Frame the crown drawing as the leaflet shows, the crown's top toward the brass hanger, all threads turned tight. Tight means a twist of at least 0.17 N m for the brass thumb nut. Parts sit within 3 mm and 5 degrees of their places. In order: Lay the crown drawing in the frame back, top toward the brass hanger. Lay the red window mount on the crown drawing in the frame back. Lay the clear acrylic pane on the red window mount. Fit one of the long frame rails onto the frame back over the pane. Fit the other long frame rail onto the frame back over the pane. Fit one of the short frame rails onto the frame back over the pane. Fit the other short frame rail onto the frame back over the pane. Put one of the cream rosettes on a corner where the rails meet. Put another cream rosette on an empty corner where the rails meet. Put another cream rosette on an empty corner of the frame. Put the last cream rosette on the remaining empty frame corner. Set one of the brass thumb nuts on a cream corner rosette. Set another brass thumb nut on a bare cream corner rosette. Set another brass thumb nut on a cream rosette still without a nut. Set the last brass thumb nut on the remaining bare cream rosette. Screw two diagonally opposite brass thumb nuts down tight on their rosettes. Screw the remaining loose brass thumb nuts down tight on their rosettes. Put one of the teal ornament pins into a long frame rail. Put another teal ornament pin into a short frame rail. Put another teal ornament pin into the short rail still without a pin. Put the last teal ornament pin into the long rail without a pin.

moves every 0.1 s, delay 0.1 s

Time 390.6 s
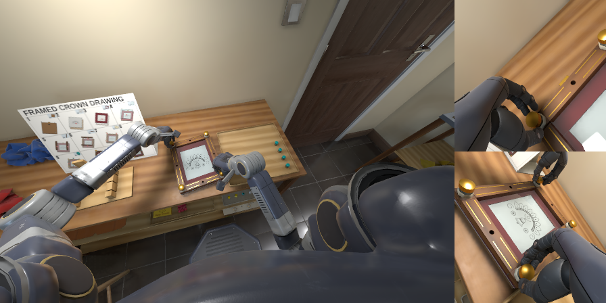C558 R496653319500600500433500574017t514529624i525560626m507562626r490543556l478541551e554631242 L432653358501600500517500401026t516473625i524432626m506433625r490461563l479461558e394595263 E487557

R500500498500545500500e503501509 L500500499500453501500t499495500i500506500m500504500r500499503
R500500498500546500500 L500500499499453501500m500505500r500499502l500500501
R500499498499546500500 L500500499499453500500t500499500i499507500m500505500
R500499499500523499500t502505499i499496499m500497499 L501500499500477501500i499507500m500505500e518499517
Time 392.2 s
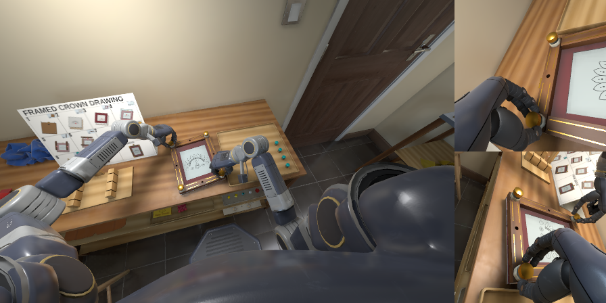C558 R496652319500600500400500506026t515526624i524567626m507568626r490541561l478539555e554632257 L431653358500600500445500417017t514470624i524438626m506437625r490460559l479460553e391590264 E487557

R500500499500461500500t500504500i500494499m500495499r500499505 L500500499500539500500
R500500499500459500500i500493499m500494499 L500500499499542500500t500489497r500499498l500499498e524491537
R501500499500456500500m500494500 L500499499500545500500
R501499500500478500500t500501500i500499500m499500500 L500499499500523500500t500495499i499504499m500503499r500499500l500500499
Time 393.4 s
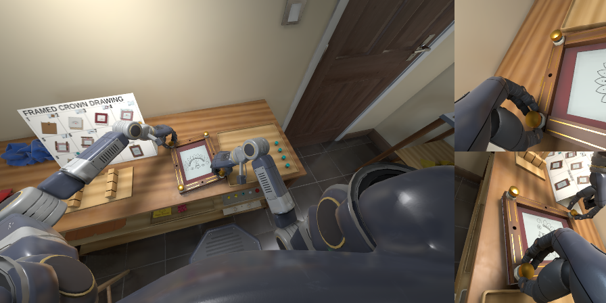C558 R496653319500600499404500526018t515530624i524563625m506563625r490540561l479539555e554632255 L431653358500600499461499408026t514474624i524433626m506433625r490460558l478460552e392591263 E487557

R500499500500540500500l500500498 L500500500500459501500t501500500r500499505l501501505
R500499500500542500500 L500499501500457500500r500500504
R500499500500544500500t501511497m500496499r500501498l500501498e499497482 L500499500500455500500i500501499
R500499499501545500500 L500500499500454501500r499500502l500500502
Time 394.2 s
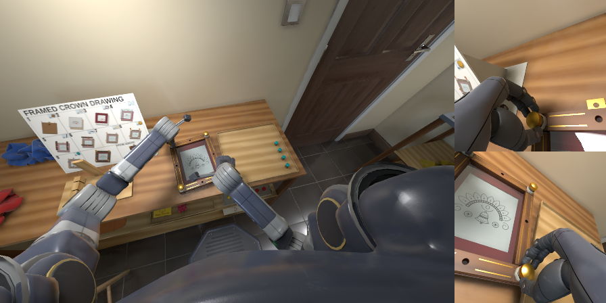C558 R496653319499600500499500600018t513530624i524562625m506563625r490541557l478541551e555631247 L431653358501600501579500438020t514472625i524437626m506436626r490459565l479461559e410606271 E487557

Rt504511497r500502499l500501500 L501500498499489500500t501496499i499503499m500502499
R501499500 L500499498500498500500t502491498i499505499m500504498r500500498l500500498
Lt502488497i499506498m500504497r500500497l501500497
Lt501489497
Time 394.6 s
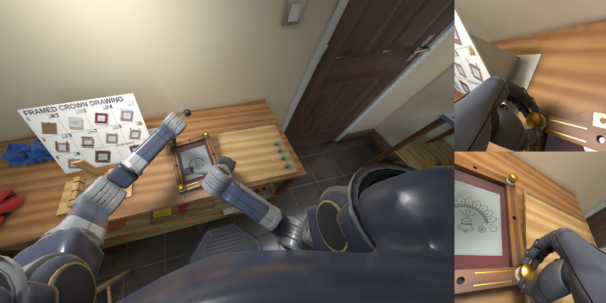C558 R496653319499600501517499599018t514529624i524562625m506562625r490543556l478542551e556632257 L431653358500600501588500453018t515471625i524438626m506437625r490459565l478461559e416606276 E487557

R501499500499498499500t503509498i499497499m500497499 L500500499499502500500t501489497i499506498m500505498r500500497l501499497
R501500500499483499500t501504499i500499499m500499499 L500500499500517500500r500500497e486499490
R500500499499464500500t500499500i500501500m500501500 L500499499500535500500i499507498m500506498l501500498
R501499499500455500500t499498500i500502500m500503500e493495453 L500499498500545500500t501488497r500499497l500500498
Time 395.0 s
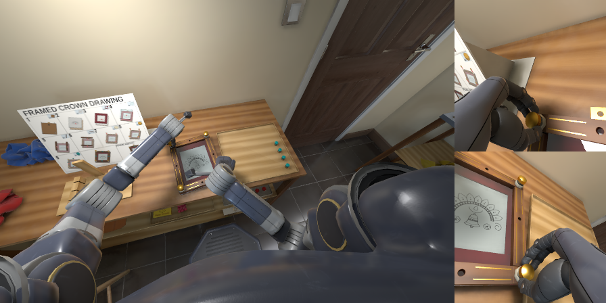C558 R496653319500600499499501600018t515529624i524562625m506562625r490543556l478542551e556632253 L431653358500600500579500438017t515470624i524438625m506437625r490459561l479460555e413606274 E487557

R501499500501454500500t499497500i500503500m500503500 L500499499500547500500l500500498e471498472
R501500500501454500500 L500499499500546500500r500499497l500500498
R501500500501455500500i500501500 L500499499500545500500r500499497l500499498e475487483
R501499499501456500500t500501500i500502500m500502500r500499502l500499501 L501500499500544499500
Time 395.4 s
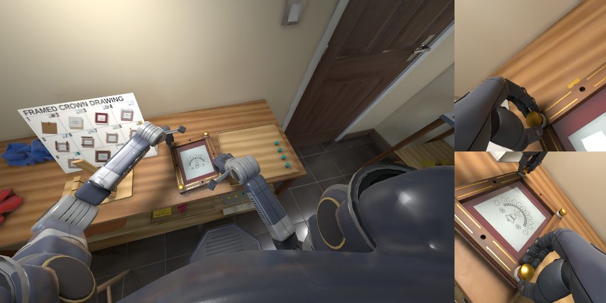C558 R496653319500600500436500577024t514526624i524565625m506565625r490543556l478542551e554630240 L431653358500600500522500402017t516470624i524438626m507437625r490459558l479460553e402605263 E487557

R501499499500458500500t500501500r500499504l501498505 L500500499500542499500
R500500499500460500500r500497505l500499503 L500499499500540499500
R501500499500461500500t501500500r500499506l501498505 L500500499500538500500t499489497r500499499l500499499e493482510
R501499499500461500500l500499504 L500500499500538500500
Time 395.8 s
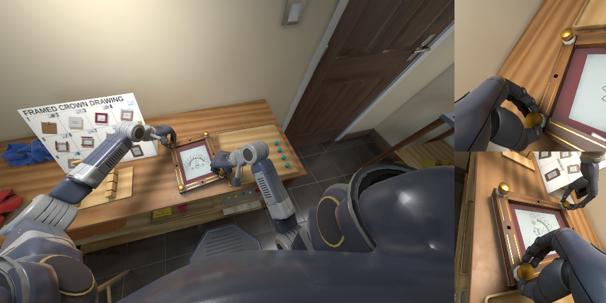C558 R496653319500600500405500533025t514527624i524567625m506567625r490541560l478540554e554632251 L431653358500600499467499405017t516470624i524438626m507437625r490458556l478459552e395597261 E487557

R501499499500460500500r500501503 L500499499500540500500
R500500499500460500500t500502500i500498500m501499500r500500503l500500503 L500499499500541499500
R500500499500458500500t500504500i500495500m501496500 L500500499500542499500e519488534
R500500499500456500500r500499502l501500501 L500500499500545500500
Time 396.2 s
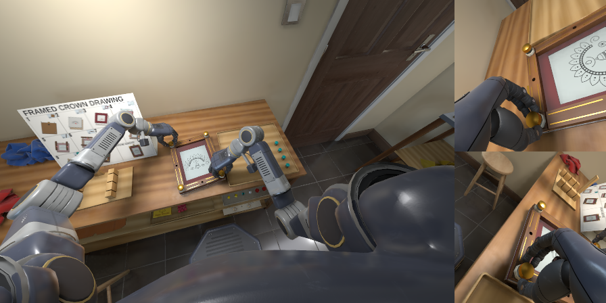C558 R496653319500600500406500466024t515527624i524566625m506567625r490541565l478539559e556631269 L431653358500600500416500446017t515470624i524438626m507437625r490457556l478458551e397593269 E487557

R501499499500472500500t500504500i500495500m500496500 L501499499500529500500t499494498i500504499m500503499
R501500499500508500500t500499500i500499500m499500500 L501499499499493500500t500499500i500501500m500501500
R500500498500536500500t500503499i499496499m500498499r500500499l500500499 L500499498499465500500t500501500i500499500m500498500e479511470
R500499498500544500500t501508498i499495498m500496498r500500497l500500497 L500499497500456500500t500502500i499497500m500497500
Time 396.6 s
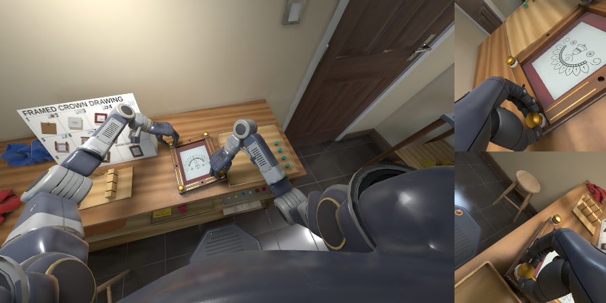C558 R496653318500600500417500444019t515530624i524564626m506564625r490540566l479539560e556628278 L431653358500600500405500468018t515471624i525438626m507437625r490457556l478458551e401590276 E487557

R500499500500543501500t501510497 L500499498500457500500t500503500i499496500m500497500
R500499500500541501500t502511497r500500497 L501500500500458500500e492512476
R501499500500541500500i499496499r500500497l501501498 L502500500500459500500e504523480
R500499500501541500500m499496499r500500497l501501498 L502499499500459499500i500499500r500500501l500500501e516532484
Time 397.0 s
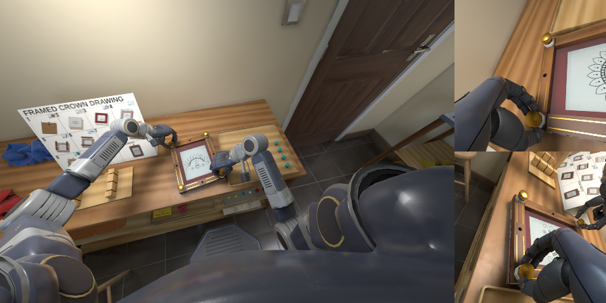C558 R496653319500600499401500513018t515530624i524563625m507564625r490540563l479539557e555632259 L431653358500600499450499414025t515473624i524433626m507433626r490457556l478458551e394595264 E487557

R500499500501542500500i499495499r500500497l501501498 L501499499500458500500r500500503l500501504
R500499500501543500500r500500497l500500498 L500499500500456501500r500501504l500501503
R500499500500544500500e498496476 L500499501500455501500r500503504l501502505
R501499500500546500500r500501497l500500498 L500500500500454500500r500502504
